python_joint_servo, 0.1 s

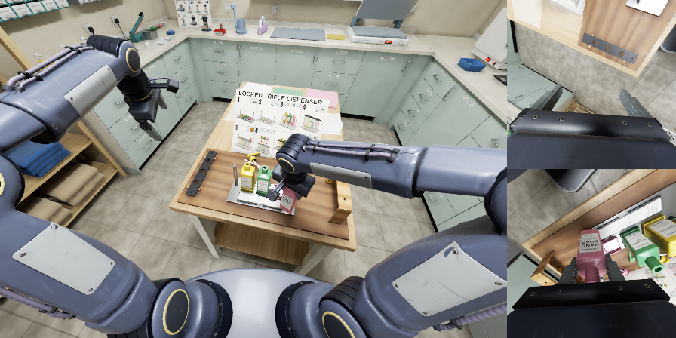R joints -27 14 5 116 -36 60 -92, 378 -120 171, 19 -14 -97, 60 80 0, 48. L joints 3 14 10 75 -29 73 99, 535 303 329, 35 7 -93, -93 -3 -36, 110. Torso joints 524. Base. Camera 50 1 673, 64 1 -77, 1 -100 0
right.servo_j([-0.467, 0.249, 0.089, 2.032, -0.636, 1.055, -1.606])
right.gripper.move(0.048)
left.servo_j([0.050, 0.251, 0.170, 1.308, -0.505, 1.270, 1.735])
left.gripper.move(0.110)
torso.move(0.524)
base.move(0.000, 0.000, 0.000)

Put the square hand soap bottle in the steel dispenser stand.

right.servo_j([-0.468, 0.276, 0.095, 2.006, -0.639, 1.018, -1.748])
right.gripper.move(0.038)
